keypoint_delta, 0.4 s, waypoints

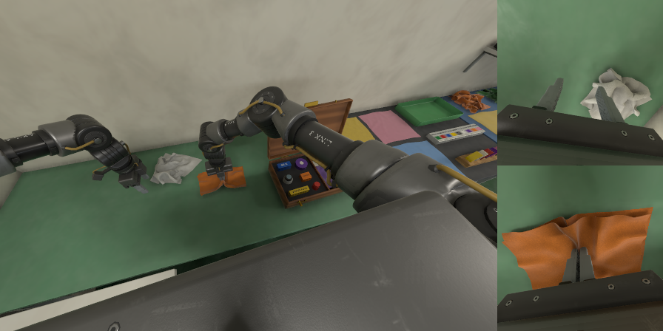R -128 692 403, 0 100 0, 97 0 25, 3. L -424 601 321, 0 100 0, -28 0 96, 58. Base. Camera 706, 0 83 56, 100 0 0

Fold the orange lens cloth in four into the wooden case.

R500466500496501498504501500 L500500501501500500500500500 B500500500
